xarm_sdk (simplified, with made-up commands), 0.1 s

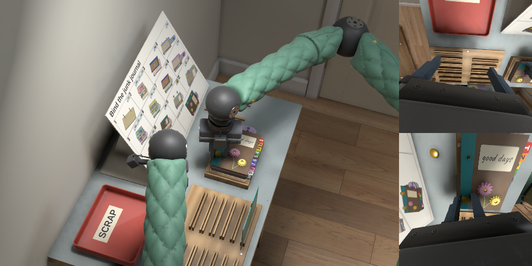R 724 -56 61, 0 0 -100, -90 -44 0, 26. L 730 207 164, 0 0 -100, 0 -100 0, 110. Base. Camera 276 971 1524, 28 -56 -78, -88 -48 3
right.set_servo_cartesian([724.3, -56.4, 60.5, 179.9, 0.0, -63.8])
right.set_gripper_position(201)
left.set_servo_cartesian([730.1, 207.0, 163.7, -180.0, 0.1, 0.0])
left.set_gripper_position(850)
base.move(0.0, 0.0, 0.0)

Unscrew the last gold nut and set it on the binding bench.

right.set_servo_cartesian([723.8, -57.0, 61.1, 180.3, 0.2, -90.3])
left.set_servo_cartesian([730.3, 207.0, 163.6, -180.0, 0.1, 0.0])
